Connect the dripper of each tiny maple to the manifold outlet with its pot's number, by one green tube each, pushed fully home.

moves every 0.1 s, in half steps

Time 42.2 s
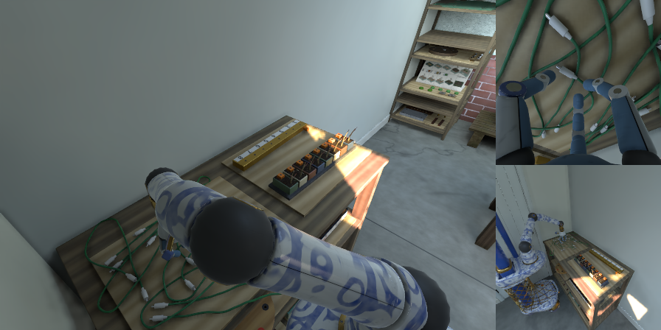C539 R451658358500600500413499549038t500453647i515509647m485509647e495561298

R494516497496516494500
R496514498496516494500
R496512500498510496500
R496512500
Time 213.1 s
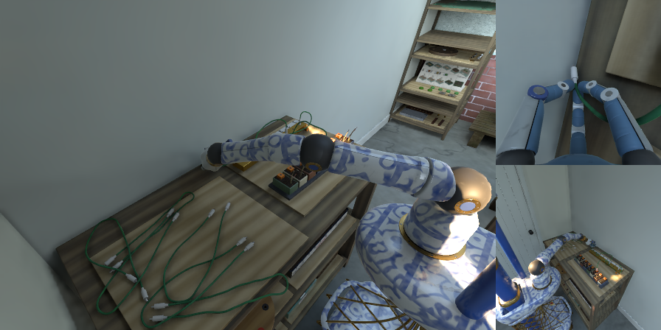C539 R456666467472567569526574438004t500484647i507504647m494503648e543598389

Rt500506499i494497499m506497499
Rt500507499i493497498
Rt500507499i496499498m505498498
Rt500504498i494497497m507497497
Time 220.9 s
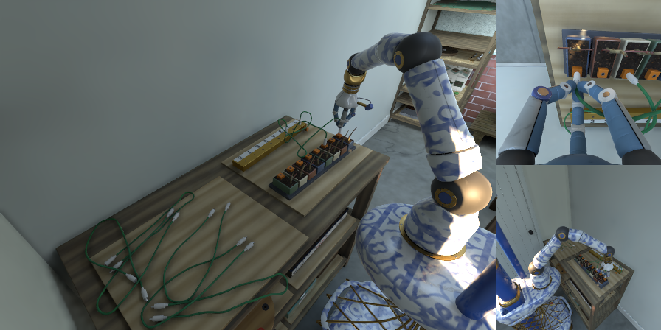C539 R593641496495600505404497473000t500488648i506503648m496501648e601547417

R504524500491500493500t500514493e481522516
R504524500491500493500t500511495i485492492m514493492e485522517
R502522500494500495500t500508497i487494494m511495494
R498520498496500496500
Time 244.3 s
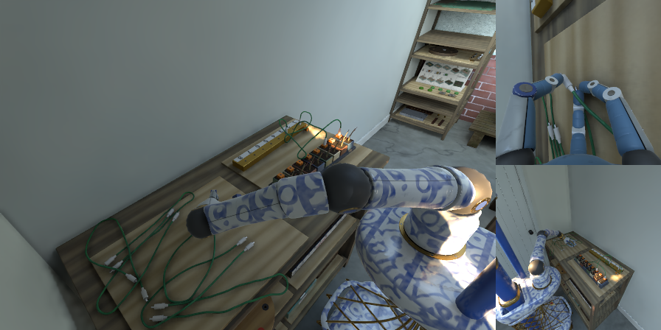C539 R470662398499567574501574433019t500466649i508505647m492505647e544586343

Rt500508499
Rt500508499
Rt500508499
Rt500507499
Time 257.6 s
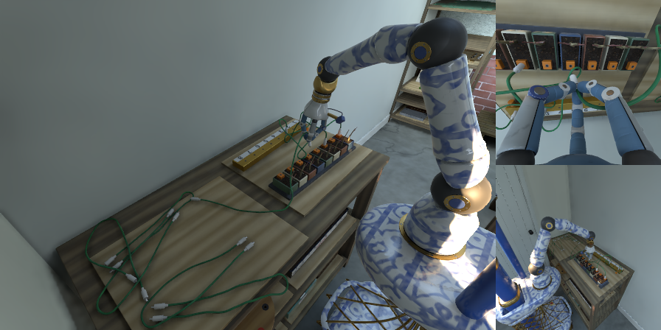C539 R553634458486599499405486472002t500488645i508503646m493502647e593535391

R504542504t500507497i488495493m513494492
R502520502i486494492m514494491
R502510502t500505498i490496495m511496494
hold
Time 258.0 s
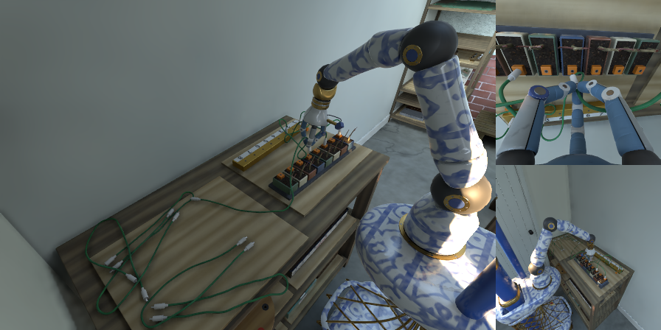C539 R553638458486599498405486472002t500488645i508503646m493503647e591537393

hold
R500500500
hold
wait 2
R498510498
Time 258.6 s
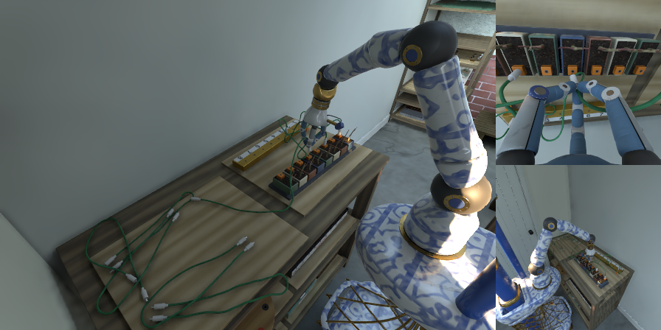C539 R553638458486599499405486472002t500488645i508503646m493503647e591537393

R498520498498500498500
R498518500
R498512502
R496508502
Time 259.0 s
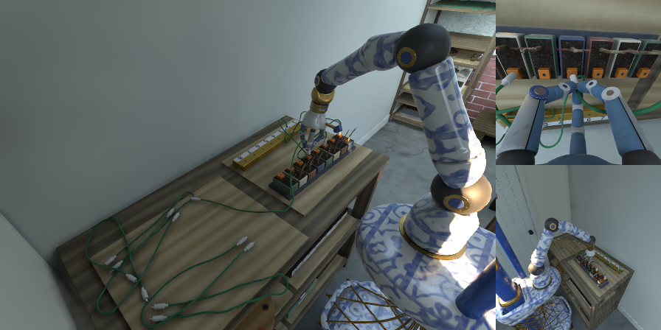C539 R553642458487599498405487472002t500488645i508503646m493503647e589538395

R496506502
R496506502
R498506502
R502508502501500494500
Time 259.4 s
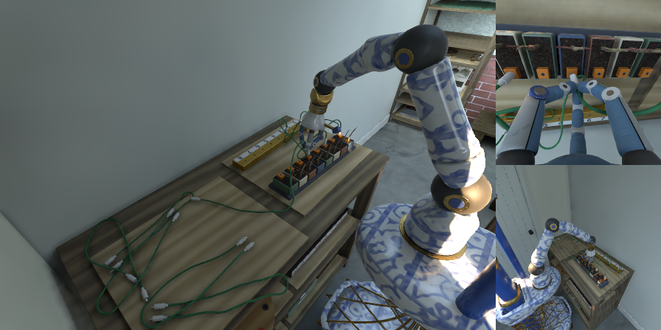C539 R552643459487599498405487472002t500488645i508503646m493503647e589539396

R506508499503500488500t500506497i488495493m512494492
R508508497503500484500t500507497i487494493m514493492
R508508499503502484500i486493492m515493491
R508508499501502488500t500508496
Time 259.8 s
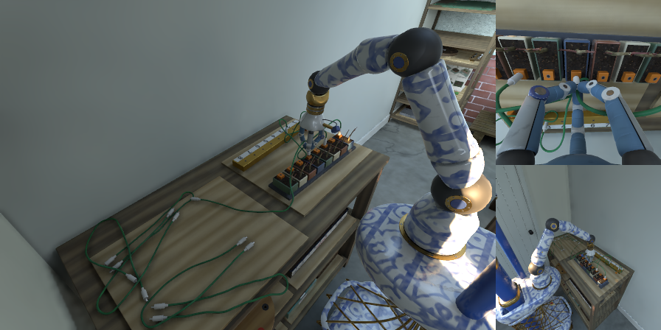C539 R554643459497600500404497473002t500488645i507503646m492503647e586540395

R506508499501500492500
R504508500
Rm515493491
hold
hold
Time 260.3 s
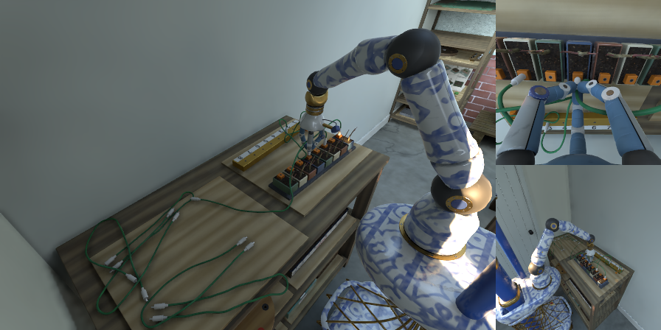C539 R554643459500600501404500473002t500488645i507502646m493503646e585540394

R500512498
R502518498
R502524498
R500526500
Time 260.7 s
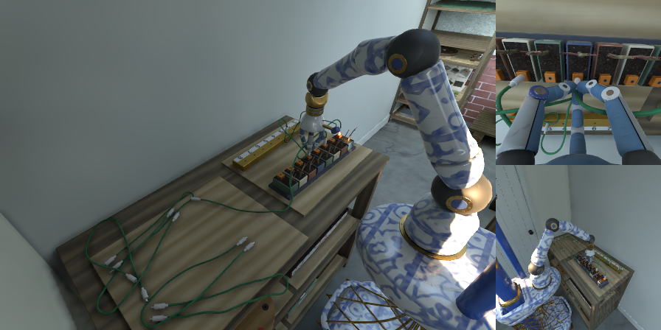C539 R554644459500600501404500473002t500488645i507502645m493502646e584541394

R500528500
R502524500
R502526500498500498500
Rt500506497i489496495m512496494
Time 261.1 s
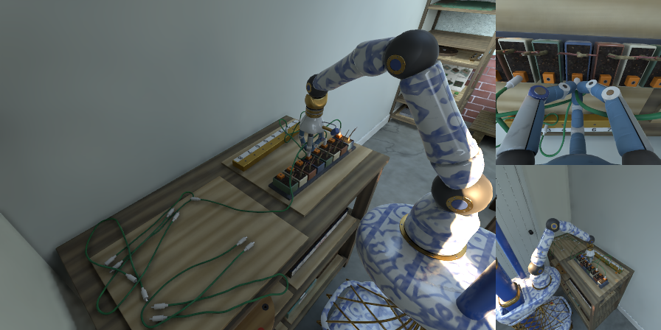C539 R554646459500600501404500473002t500488645i507502645m493502646e584541395

Rt500503499i493498498m508498497
hold
hold
R502510500
R502496500
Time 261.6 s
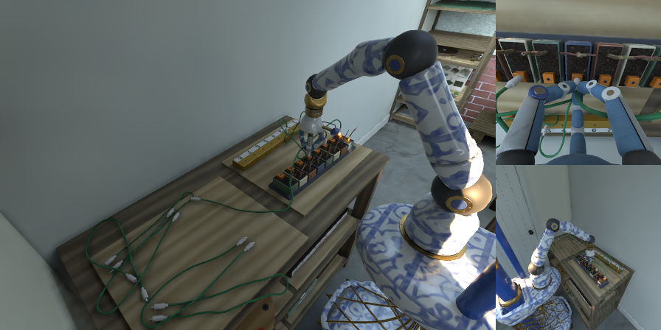C539 R554645459500600500404500473002t500487645i507502645m493502646e584541395

R502494500
R502494500t500505498i491497496m510496495
R502494500i490496495m511495494
Rt500506497i489495494m512494493
Rt500507497i488494493m514493492
Rt500508496i487493492m515493491
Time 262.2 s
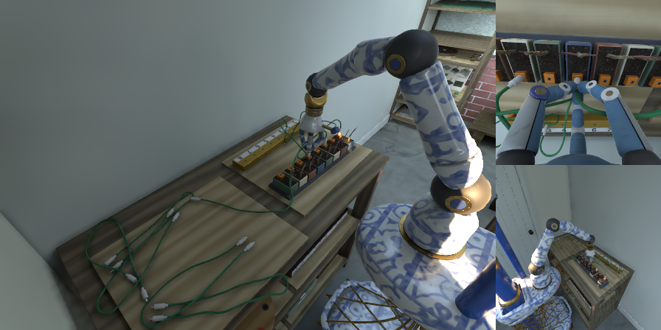C539 R554645459500600500404500473002t500488645i507503646m493503647e584541395

hold
R500500500t500501498i495498495m506497494
R500502500t500489501i510506500m491506499
Rt500480501i520512500m480512500
R500498500t500481501i521513501m479513501
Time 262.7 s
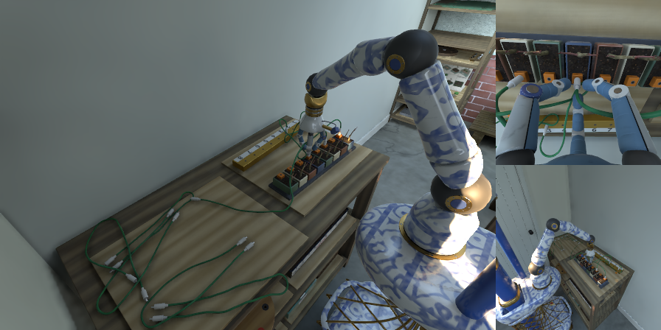C539 R554645459500600500404500473029t500474646i519510646m482510646e584541395

R500494500t500489501i514509501m486509501
R500490498
R500476498
R500458500
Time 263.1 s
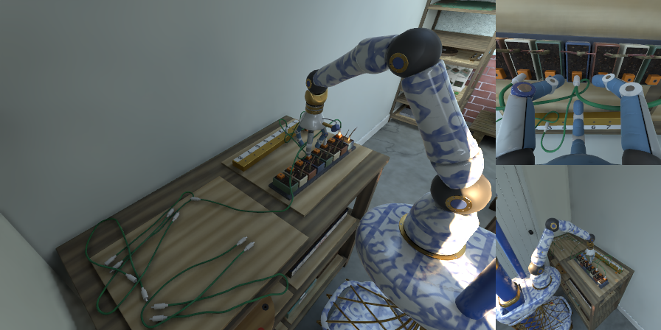C539 R554641458500600500404500473049t500467647i528516647m472516647e585540394

R500434502
R502418500
R500414500
R500422500e515488483
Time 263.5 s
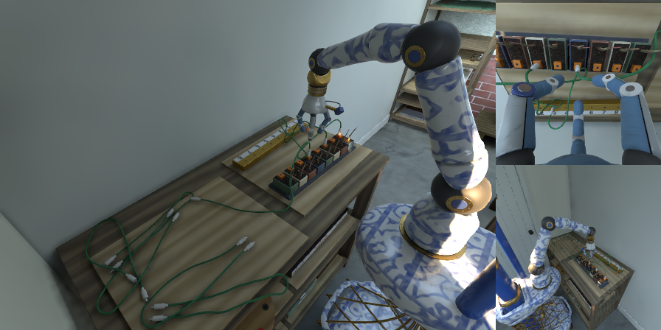C539 R554624459500600500404500473049t500467647i528516647m472516647e590536390

R500444500e507494487
R500464500
R500484500
hold
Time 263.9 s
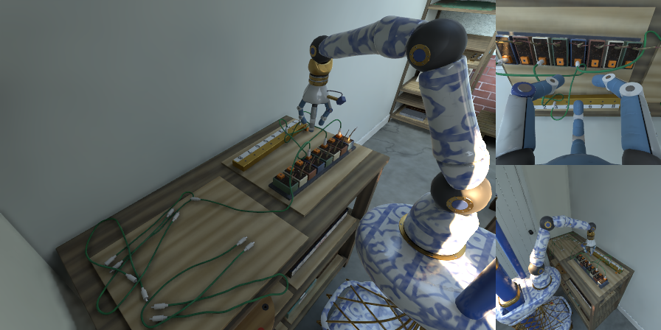C539 R554618459500600500404500473049t500467647i528516647m472516647e591535388

R500500500
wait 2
B500504500
B500511500
B500519500
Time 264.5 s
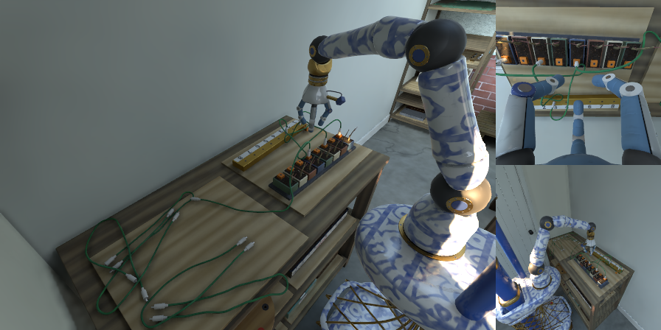C539 R553618457500600500404500473049t500467647i528516647m472516647e590535387

B500526500
B499533500
B499539500
B499544500
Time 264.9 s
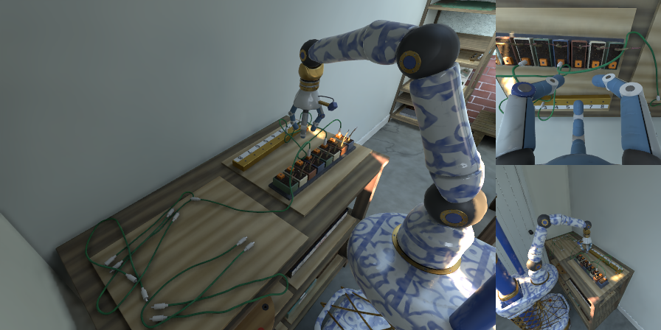C539 R545618449500600500404500473049t500467647i528516647m472516647e581535377

B500548500
B500551500
B499553501
B499554501
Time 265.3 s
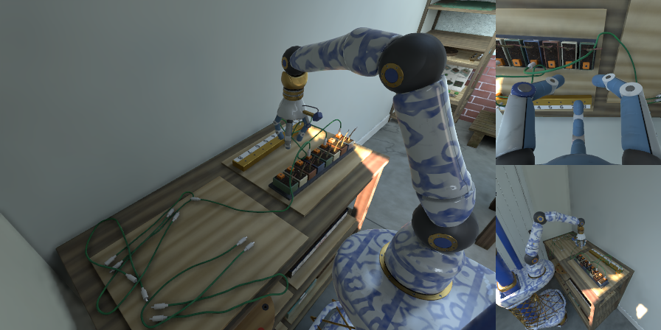C539 R529618432500600500404500473049t500467647i528516647m472516647e566535362

B499553500
B499551500
B499548500
B500544500
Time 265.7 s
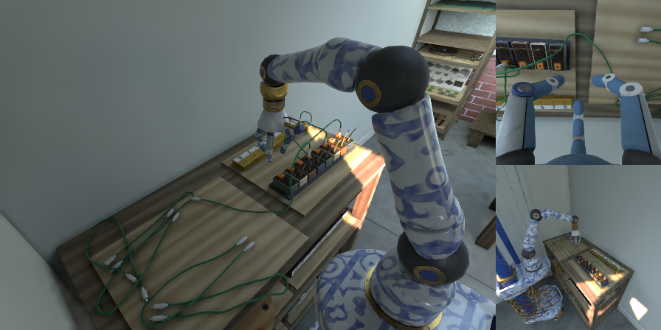C539 R514618416500600500404500472049t500467647i528516647m472516647e551535346

B500538500
B499532500
B499526500
B500519500
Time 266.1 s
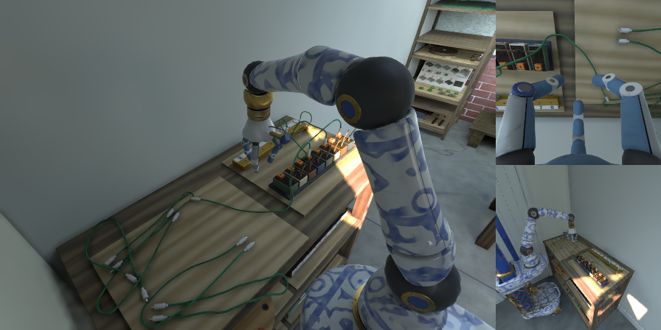C539 R505618405500600500404500472049t500467647i528516647m472516647e542535335

B500511500
hold
hold
hold
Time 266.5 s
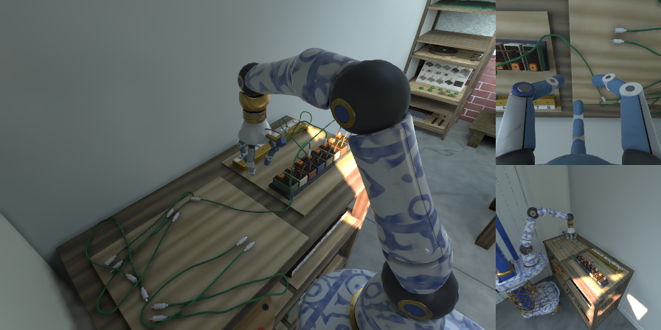C539 R503618403500600500404500472049t500467647i528516647m472516647e540535333

R500500500
hold
hold
hold
R492500501500516500500
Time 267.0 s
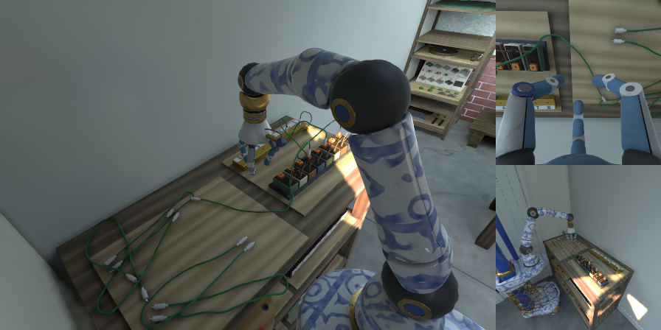C539 R503618403500600500404500472049t500467647i528516647m472516647e540535333

R482500504500536500500
R470500505500558498500
R460500505500576498500
R456500506502586498500
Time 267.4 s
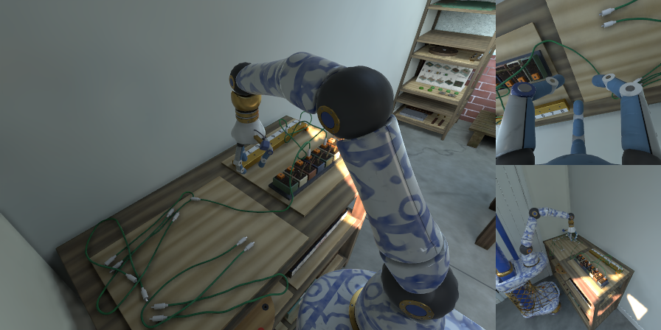C539 R497618404501600500401502511049t500467647i528516647m472516647e535538334

R454500506502592498500
R454500506502594498500
R452500506502594498500e450534502
R453500508502592498500
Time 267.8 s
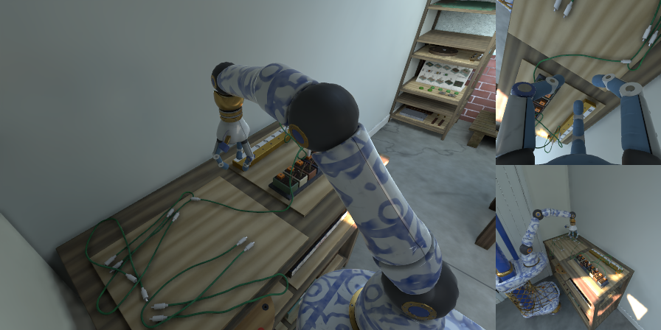C539 R488618405503600499430503571049t500467647i528516647m472516647e525544335

R455500508504592498500
R455500508504594498500
R454502506504594498500
R454510506506592498500
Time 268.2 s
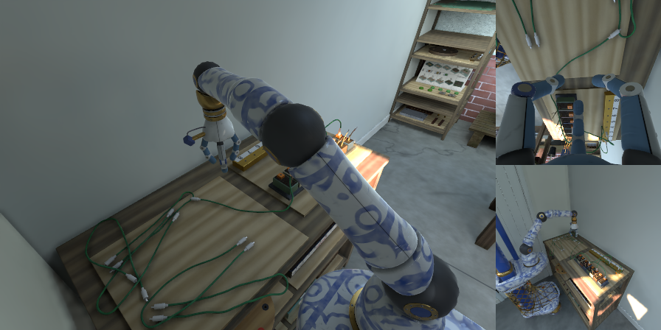C539 R478618407505600498491502600049t500467647i528516647m472516647e516553338

R454520506506592498500
R454532506506590498500
R456544508506588498500
R458556508506584498500e465558515
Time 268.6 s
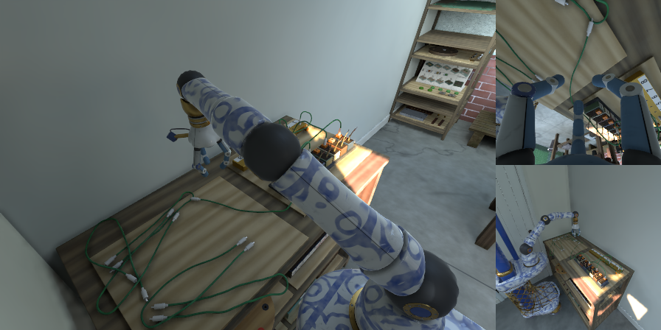C539 R468624408507600498554497584049t500467647i528516647m472516647e509563341

R460564507506582498500e467562513
R460570505506580498500
R460572505506578498500
R462572505508576499500
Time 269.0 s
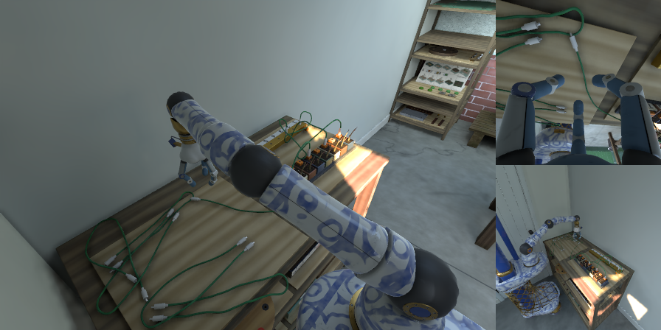C539 R460639409509600497591493540049t500467647i528516647m472516647e502577345

R462572505508576499500
R466566503506572498500
R472560504506564498500
R476546504506546499500
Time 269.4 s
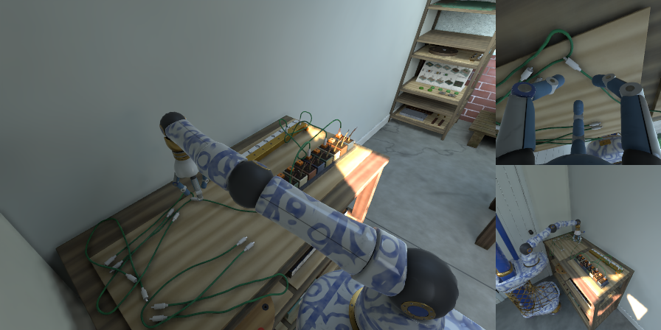C539 R453653410511599497599489489049t500467647i528516647m472516647e501590351

R482528504504530500500
R490512503
R498504502500504502500
hold
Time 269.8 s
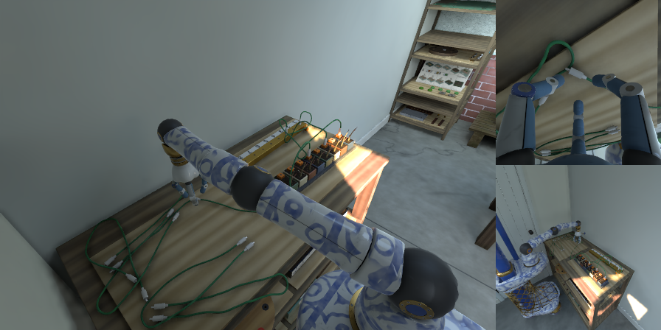C539 R451657411510599498596489476049t500467647i528516647m472516647e501595354

R500498500500500500500
hold
hold
Rt500493500i497498501m503498501
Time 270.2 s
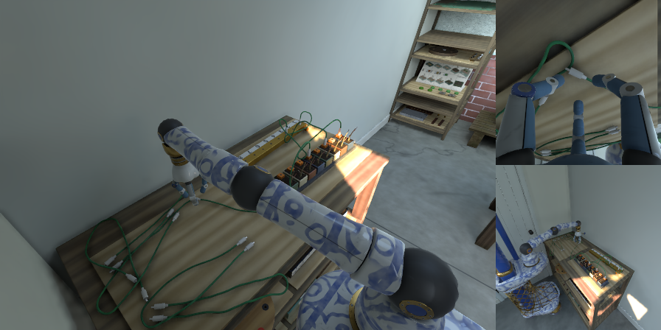C539 R451657411510599498596489475049t500467647i528516647m472516647e501595355

hold
Rt500493500
Rt500493500i497498501m503498501
Rt500493500i497498501m503498501
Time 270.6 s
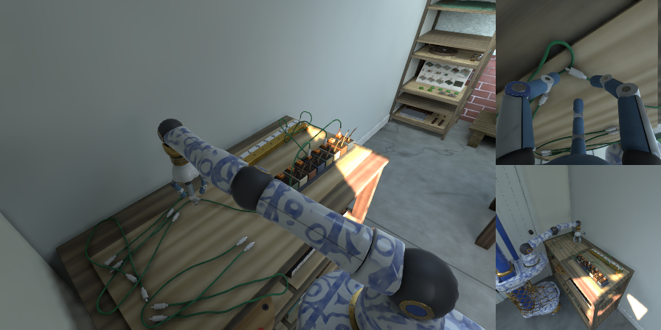C539 R451657411510599498596489476050t500460647i526515648m475515648e501595354

Ri497498501m503498501
Ri496498500m504498500
Ri495497499m505497499
Ri495497499m505497499
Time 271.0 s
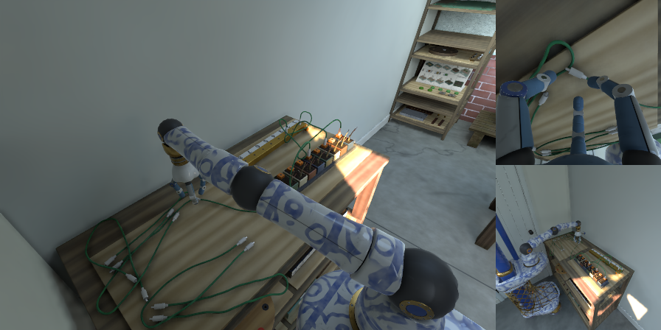C539 R451657411510599498596489476047t500454647i521512648m479512648e501595354

Ri495497499m505497499
Ri495497499m505497499
Ri495497499m504498499
Ri497498499
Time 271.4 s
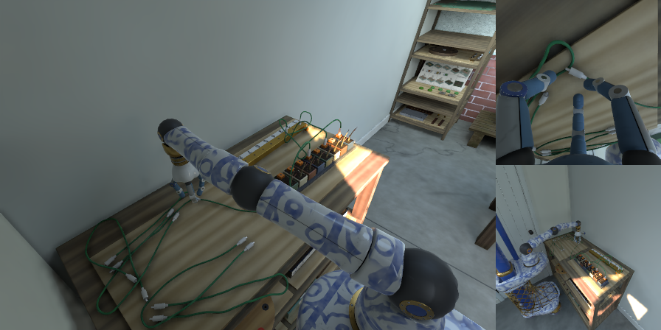C539 R451657411510599498596489476038t500454647i515509647m485509647e501595354

hold
hold
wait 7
R510506505500498504500
R523512508501496508500
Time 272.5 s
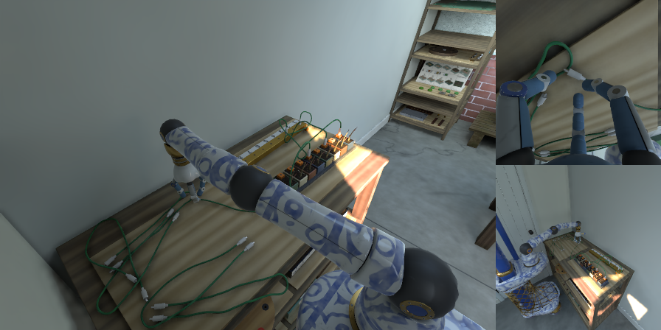C539 R452658412508600497597491476036t500453647i514508646m486508647e501594353

R527512508503496510500
R525512508503496510500
R514510505
R504508504
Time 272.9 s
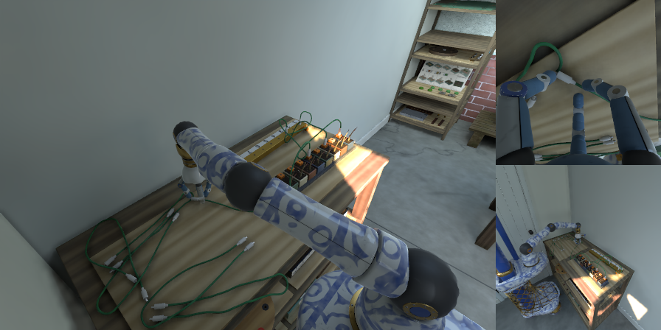C539 R456661413503600499598497478036t500453647i514508646m486508647e499587347

R498506502
R498504500
R498504500
hold
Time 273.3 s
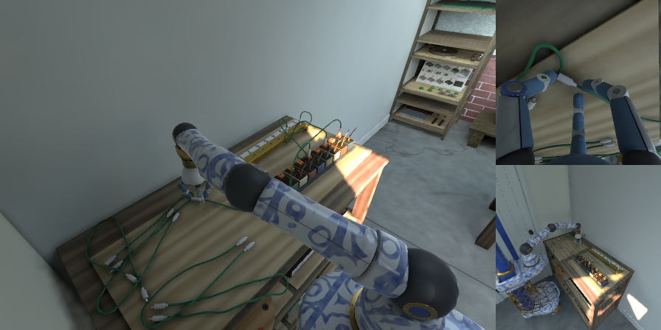C539 R455662413503600499598497479036t500453647i514508646m486508647e499588347

hold
hold
hold
hold
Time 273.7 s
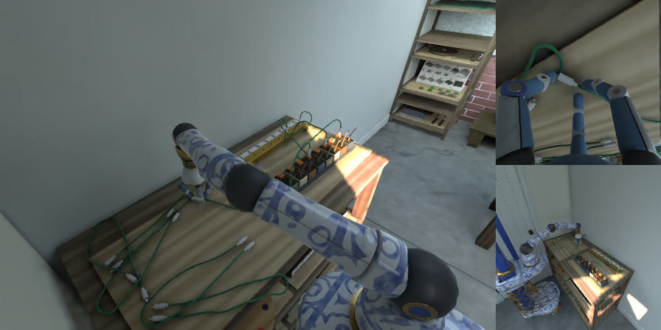C539 R455662413503600499598497478036t500453647i514508646m486508647e499588347

hold
R502504502503496510500e494488482
R502510502504492518500
R504508502503494516500
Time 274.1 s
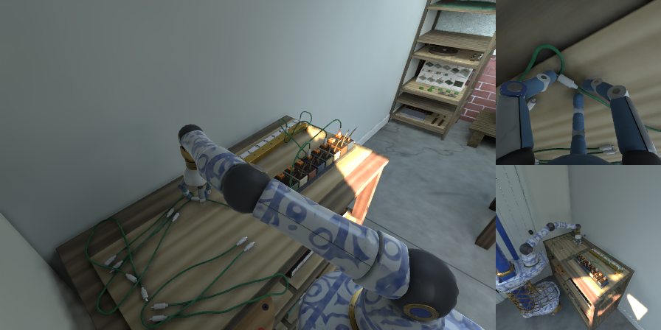C539 R455663413495600500598505482036t500453647i514508646m486508647e499586344

R502504500503496508500t500500499
Rt500499499
Rt500499498
Rt500500499
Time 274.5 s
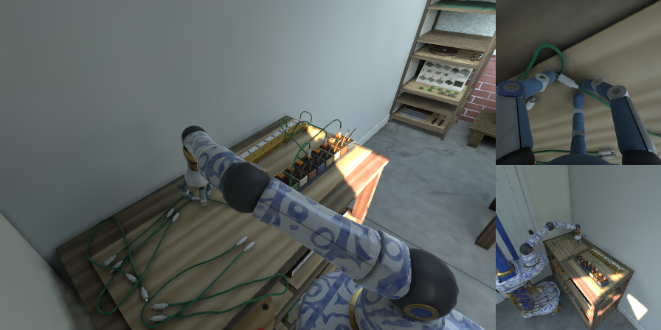C539 R455664413493600501598507483036t500453646i514508646m486508647e499584343

Rt500500501
hold
hold
hold
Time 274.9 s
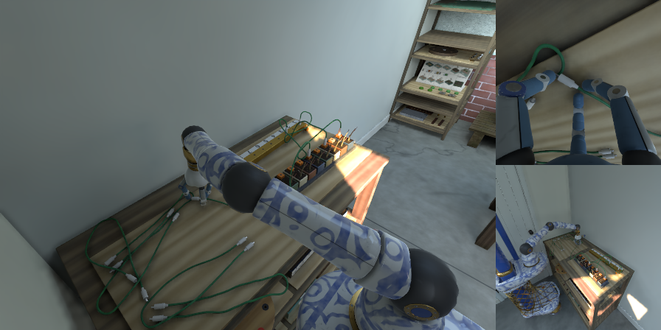C539 R455664413493600501598507483036t500453647i514508646m486508647e499584343

R502498502500500502500
R502496504500500504500
R502496504
R502498504
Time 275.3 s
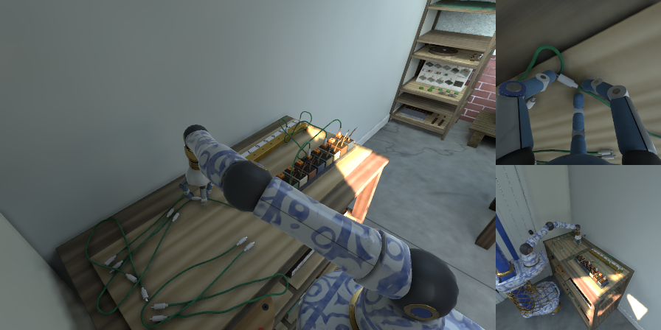C539 R456663414492600502598508483036t500453647i514508646m486508647e499583343

hold
R500502502
R500504500
R500504500
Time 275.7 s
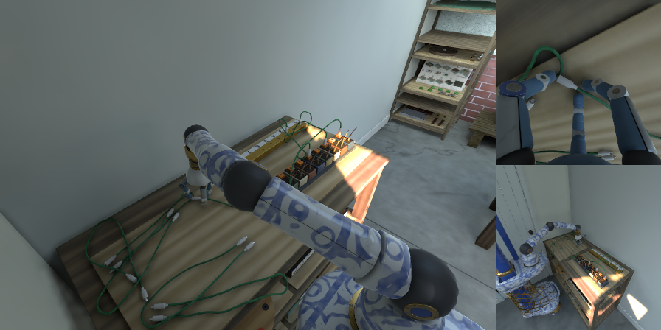C539 R456663414492600502598508483036t500453647i514508646m486508647e499583343

hold
hold
hold
R498492502497498488500
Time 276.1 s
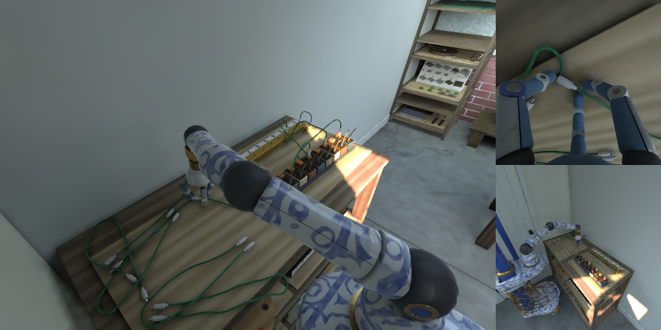C539 R456664414492600502598508483036t500453647i514508646m486508647e499583343

R498484502496498478500t500501500
R502488504496518482500
R510494501498540494500
R518500500500540500500
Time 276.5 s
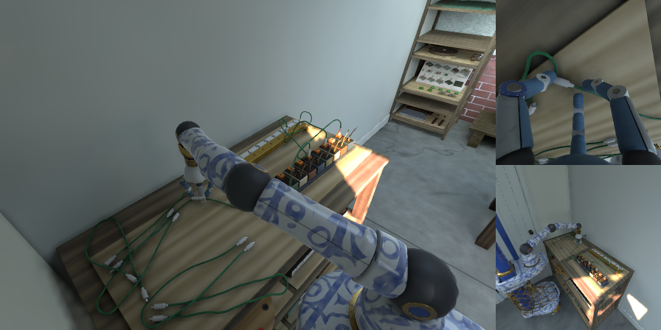C539 R457662415502600499594498467036t500453647i514508646m486508647e499588348

R520502500500528500500
R516506499500514500500
R510508499
R502508500
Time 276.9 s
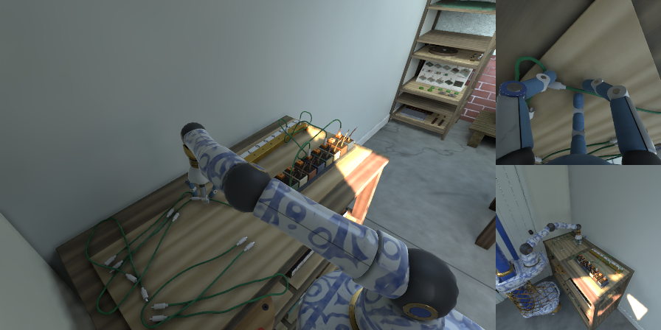C539 R460663415502600499591498458036t500453647i514508646m486508647e499586346

R496506500
R490504501
R484502501
R480500502
